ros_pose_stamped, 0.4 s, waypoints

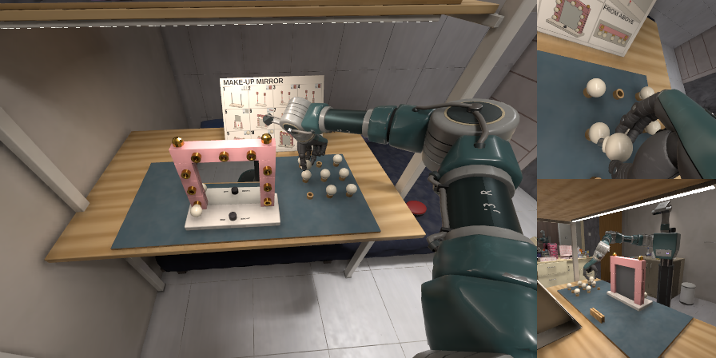R 621 -315 115, -19 -2 -98, 63 -77 -10, 27, tips 14 22 124, 24 65 126, 6 63 125, -10 43 56, -22 42 51. Base. Head -17 45. Camera 133 -28 591, 68 -21 -71, -29 -96 0
pose: {position: {x: 0.6213, y: -0.3148, z: 0.1153}, orientation: {x: -0.936, y: -0.340, z: 0.092, w: 0.021}}
gripper: {position: 0.0265}
thumb: {thumb_x: 0.0144, thumb_y: 0.0220, thumb_z: 0.1242}
index: {index_x: 0.0239, index_y: 0.0646, index_z: 0.1257}
middle: {middle_x: 0.0064, middle_y: 0.0625, middle_z: 0.1249}
ring: {ring_x: -0.0104, ring_y: 0.0431, ring_z: 0.0558}
little: {little_x: -0.0220, little_y: 0.0419, little_z: 0.0511}
base: {forward: 0.0000, left: 0.0000, turn_left: 0.000}
head: {pan: -0.299, tilt: 0.780}

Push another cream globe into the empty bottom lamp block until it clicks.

pose: {position: {x: 0.5877, y: -0.2771, z: 0.1117}, orientation: {x: -0.978, y: -0.174, z: -0.028, w: 0.109}}
gripper: {position: 0.0114}
thumb: {thumb_x: 0.0159, thumb_y: 0.0325, thumb_z: 0.1222}
index: {index_x: 0.0230, index_y: 0.0584, index_z: 0.1237}
middle: {middle_x: 0.0063, middle_y: 0.0589, middle_z: 0.1234}
ring: {ring_x: -0.0106, ring_y: 0.0427, ring_z: 0.0558}
little: {little_x: -0.0214, little_y: 0.0413, little_z: 0.0514}
base: {forward: 0.0001, left: 0.0000, turn_left: 0.000}
